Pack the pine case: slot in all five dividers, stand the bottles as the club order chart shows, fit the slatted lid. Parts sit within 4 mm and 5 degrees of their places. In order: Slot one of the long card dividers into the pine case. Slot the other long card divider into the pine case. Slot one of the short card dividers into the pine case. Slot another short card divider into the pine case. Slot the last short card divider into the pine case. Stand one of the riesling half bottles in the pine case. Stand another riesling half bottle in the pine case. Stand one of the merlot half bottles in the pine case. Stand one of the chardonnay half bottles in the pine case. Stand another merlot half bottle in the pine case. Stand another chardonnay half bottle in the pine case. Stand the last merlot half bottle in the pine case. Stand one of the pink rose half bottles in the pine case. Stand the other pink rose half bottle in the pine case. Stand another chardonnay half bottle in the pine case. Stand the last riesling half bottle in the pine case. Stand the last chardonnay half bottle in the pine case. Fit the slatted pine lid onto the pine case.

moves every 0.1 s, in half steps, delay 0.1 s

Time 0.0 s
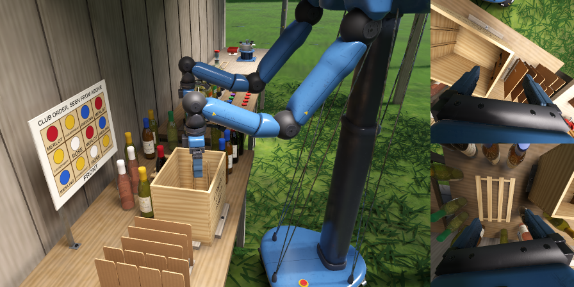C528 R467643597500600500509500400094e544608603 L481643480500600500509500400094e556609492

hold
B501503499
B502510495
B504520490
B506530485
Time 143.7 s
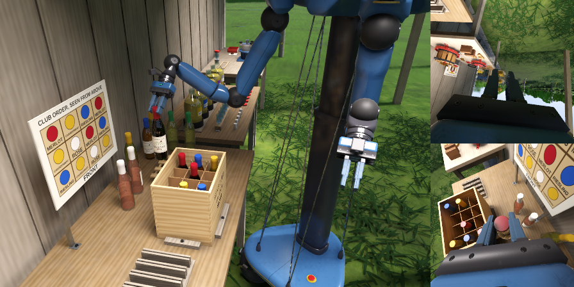C528 R434621557469572438411501546030e520621594 L582621418466562430590500457020e631629519

R518424418500498503500
R521438410497498503500
R522458403499498501500
R524476396499498501500
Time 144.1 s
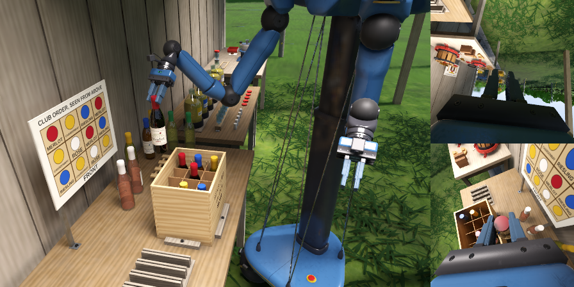C528 R438605539469572437410500544030e514617587 L582621418466562430590500457020e631629519

R525490394499498501500
R525498397
R525502397500498500500
R525504400
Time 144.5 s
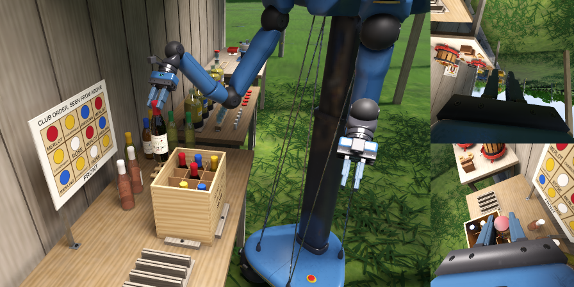C528 R443602516469571437410500543030e515615576 L582621418466562430590500457020e631629519

R521502413
R516500428
R513500448
R512500466
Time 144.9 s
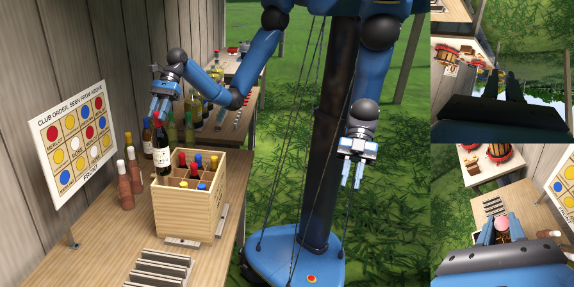C528 R447604495470571437410500543030e516613566 L582621418466562430590500457020e631629519

R506496483
R503494494
hold
hold
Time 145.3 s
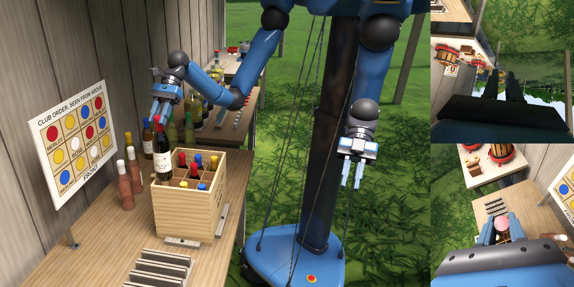C528 R448605490470571437410500543030e517613564 L582621418466562430590501457020e631629519

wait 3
R503494503
hold
R504494501
hold
hold
R504516504
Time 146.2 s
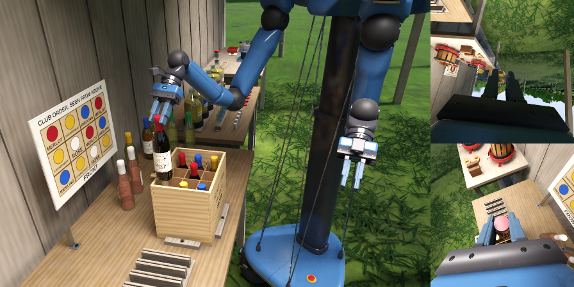C528 R449605490470571437410500543030e517613564 L582621418466562430590500457020e631629519

R504540504499498501500
R503556506
R501558504
R503554503
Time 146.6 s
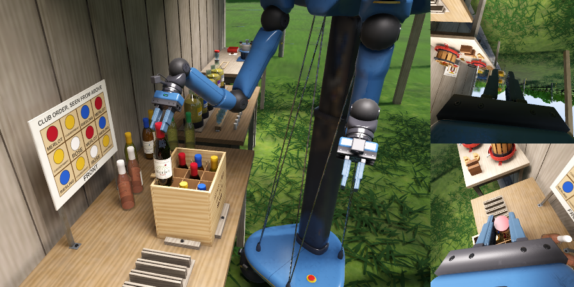C528 R449613490470571436409499542030e521616567 L582621418466562430590501457020e631629519

R504544501501500499500
R504542501
R503546503
R503564503
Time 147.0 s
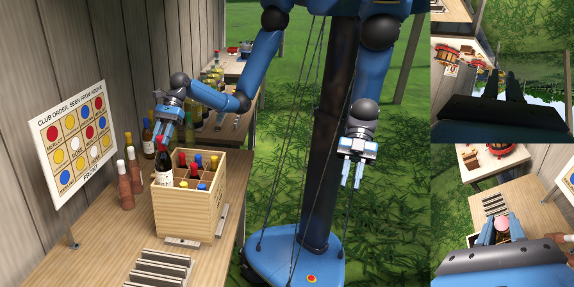C528 R449625490470571436409500542030e525619570 L582621418466562430590500457020e631629519

R503578503
R504590504
R503592503
R503590503
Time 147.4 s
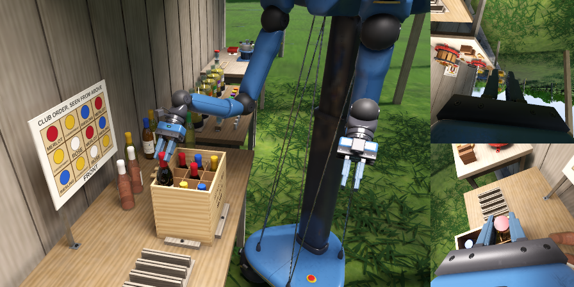C528 R449643490470571436409500542030e529622573 L582621418466562430590501457020e631629519

R503584503
R503572503
R503554503
R503538503
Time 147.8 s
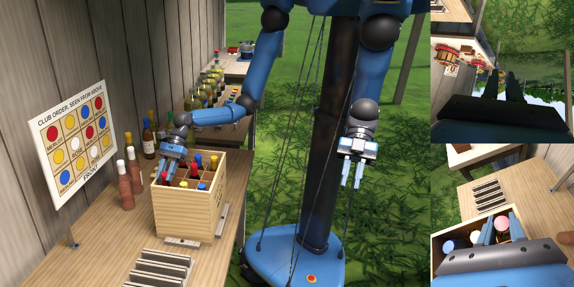C528 R449663490470571436409500542030e532623575 L582621418466562430590501457020e631629519

R503524503
R501510501
R501504501500500500510
R501500501500500500505
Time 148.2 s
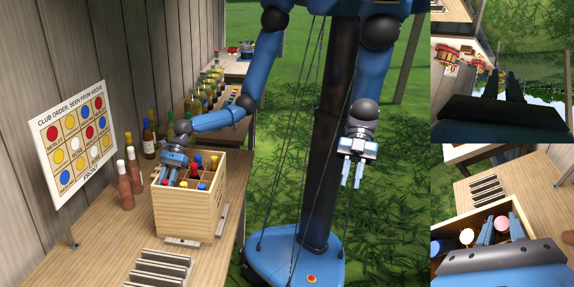C528 R449670490471571436409500542030e531623574 L582621418466562430590500457020e631629519

hold
hold
hold
hold
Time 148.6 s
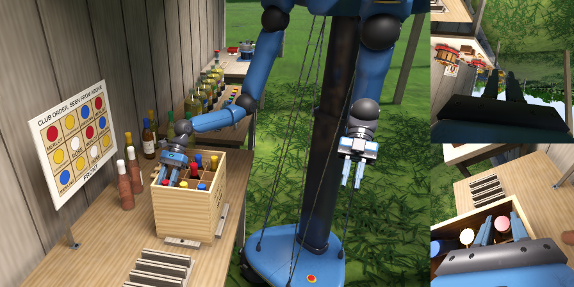C528 R449670490470571436409500542035e531623574 L583621418466562430590501457020e631629519

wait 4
R500500500
R499500499
R499500499
hold
